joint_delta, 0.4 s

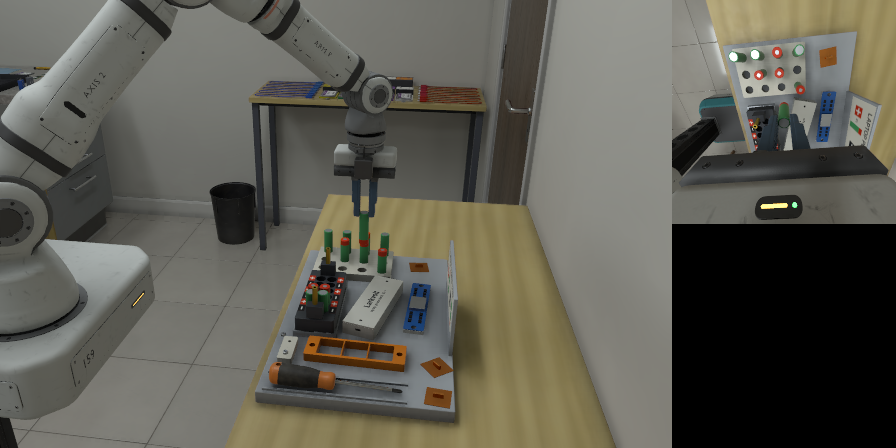R joints -40 38 91 0 51 130, 512 376 983, 0 0 -100, 100 0 0, 17. Torso joints 548. Base. Camera 613 -664 1440, -13 90 -42, 99 15 0

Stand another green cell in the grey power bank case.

R539419705499380463496
